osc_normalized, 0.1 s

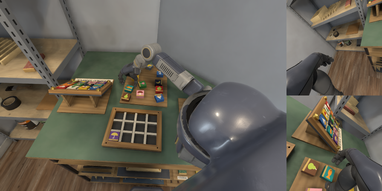R 535 -359 75, -1 1 -100, 90 45 0, 56, tips 15 11 124, 24 82 125, 6 82 125, -10 40 66, -21 40 59. L 374 341 204, 0 0 -100, -100 0 0, 96, tips 15 12 123, 21 -106 124, 4 -106 125, -13 -107 122, -28 -104 102. Base. Head -43 49. Camera 90 -53 590, 48 -45 -76, -68 -73 0

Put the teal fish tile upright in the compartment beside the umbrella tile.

[0.010, 0.001, -0.050, -0.003, -0.003, -0.008, -0.17, 0.000, 0.000, 0.000, 0.000, 0.000, 0.000, 0.000, 0.000, 0.000, 0.000, 0.000, 0.000, 0.000, 0.000, 0.000, 0.000, 0.000, 0.000, 0.000, 0.000, 0.000, -1.00, 0.000, 0.000, 0.000, 0.000, 0.000, 0.000, 0.000, 0.000, 0.000, 0.000, 0.000, 0.000, 0.000, 0.000, 0.000, 0.000, 0.000, 0.000, 0.000, 0.000]
